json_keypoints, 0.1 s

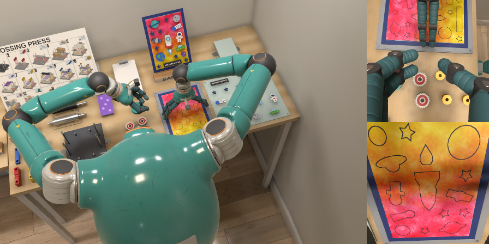R 391 -209 26, -5 0 -100, -1 100 0, 126, tips 0 -93 134, 12 90 136, -12 91 136. L 390 -49 150, 1 -58 -81, -100 0 0, 26, tips 0 22 145, 12 -21 146, -12 -21 146. Base. Camera -483 -23 1381, 52 -10 -85, -26 -96 -4
{"right": {"points": [396.3, -209.0, 145.6, 391.2, -282.1, 25.7, 390.0, -136.0, 25.7], "thumb": [0.0, -92.7, 134.0], "index": [11.5, 90.5, 135.9], "middle": [-11.5, 90.7, 135.9]}, "left": {"points": [388.8, 20.7, 248.2, 366.8, -48.9, 150.3, 412.4, -48.7, 150.6], "thumb": [0.0, 22.0, 145.2], "index": [11.5, -20.7, 146.4], "middle": [-11.5, -20.7, 146.4]}, "base": [0.0, 0.0, 0.000]}

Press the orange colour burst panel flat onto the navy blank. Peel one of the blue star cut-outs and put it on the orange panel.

{"right": {"points": [396.1, -208.5, 169.2, 391.0, -281.5, 49.3, 389.8, -135.4, 49.4], "thumb": [0.0, -92.5, 134.1], "index": [11.5, 90.6, 135.4], "middle": [-11.5, 90.5, 136.1]}, "left": {"points": [388.9, 20.9, 248.6, 366.7, -48.7, 150.7, 412.8, -48.5, 150.9], "thumb": [0.0, 22.3, 145.1], "index": [11.5, -21.4, 146.3], "middle": [-11.5, -21.4, 146.3]}, "base": [0.2, -0.1, 0.000]}
